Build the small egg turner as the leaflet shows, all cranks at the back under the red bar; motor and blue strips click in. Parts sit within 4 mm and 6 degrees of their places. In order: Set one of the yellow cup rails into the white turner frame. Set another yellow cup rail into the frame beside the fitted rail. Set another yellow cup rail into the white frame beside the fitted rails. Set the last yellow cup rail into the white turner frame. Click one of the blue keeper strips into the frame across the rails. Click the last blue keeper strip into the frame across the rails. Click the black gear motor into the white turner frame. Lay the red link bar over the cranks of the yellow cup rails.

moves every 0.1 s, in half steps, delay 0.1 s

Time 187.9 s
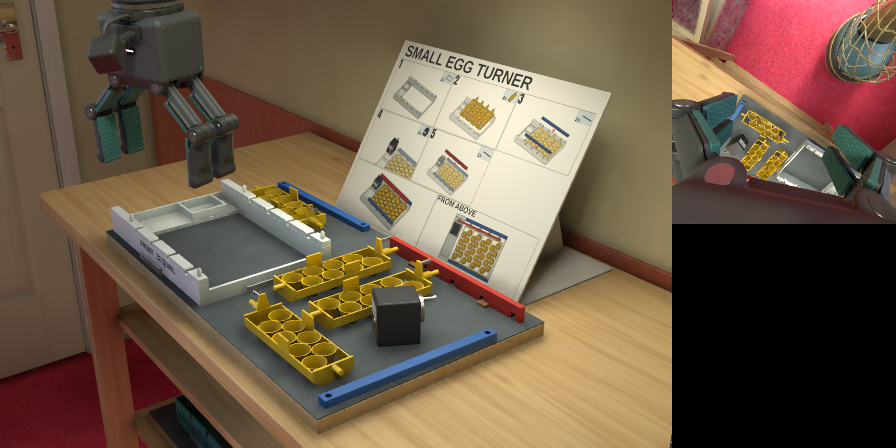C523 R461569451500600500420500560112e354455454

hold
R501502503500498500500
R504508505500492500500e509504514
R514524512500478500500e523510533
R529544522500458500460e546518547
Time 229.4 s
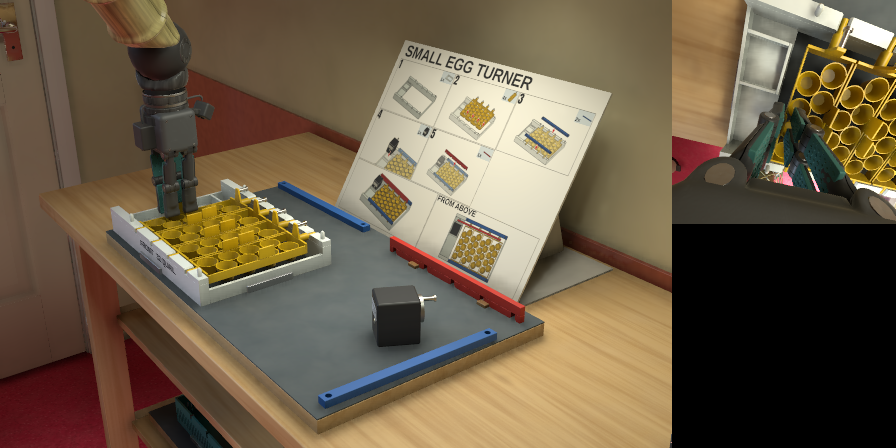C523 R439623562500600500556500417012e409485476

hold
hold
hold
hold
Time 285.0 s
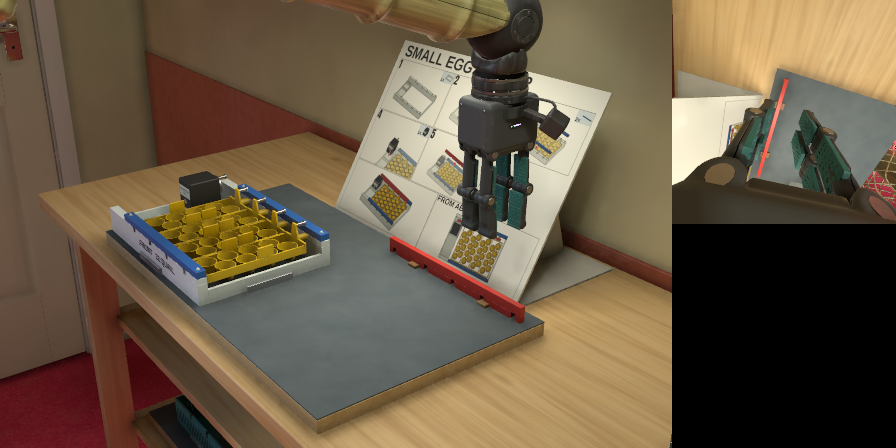C523 R548603498500600500417500444034e442514448

hold
hold
hold
hold
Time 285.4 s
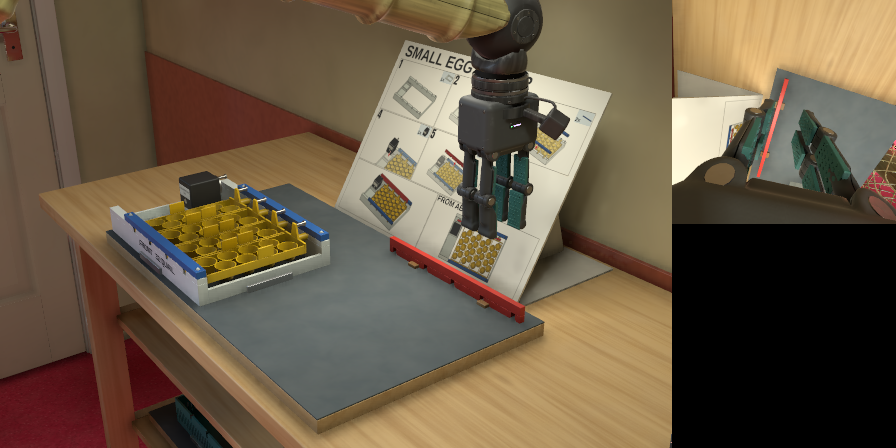C523 R548603498500600500417500444034e442514448

R495510509500500500480
R490524519
R483542536
R477552549
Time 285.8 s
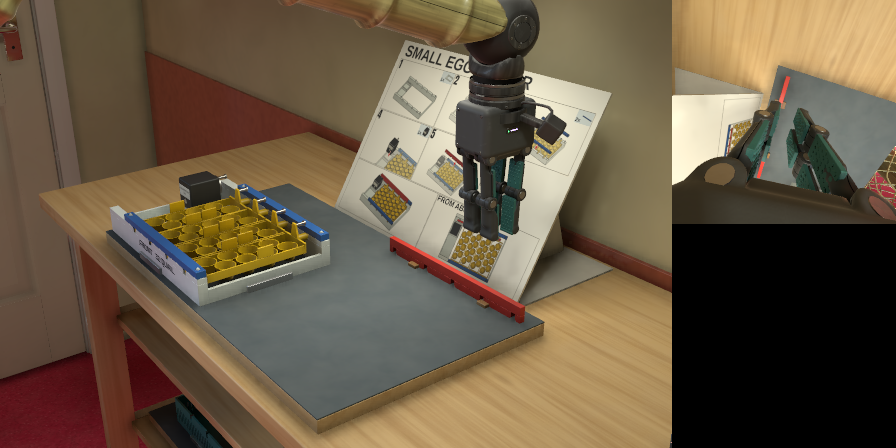C523 R547606500500600500417500444014e442514450

R479560543
R485560528
R493554512
R498544504
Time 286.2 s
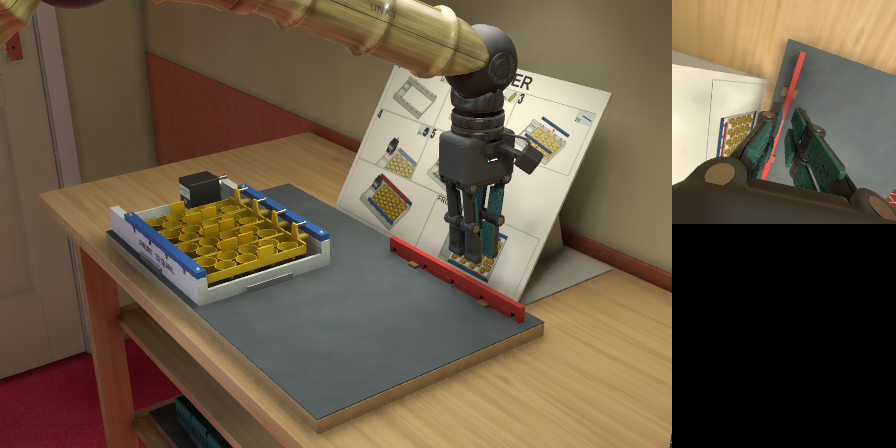C523 R543619508500600500417500444014e444518456

R497534501
R497522501
R497510501
R498504499
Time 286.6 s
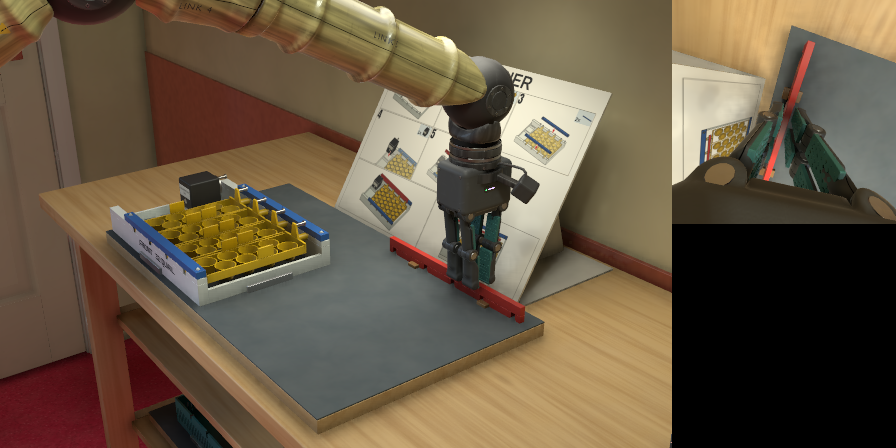C523 R543627509500600500417500444014e445521457

hold
hold
R497498501500500500486
hold
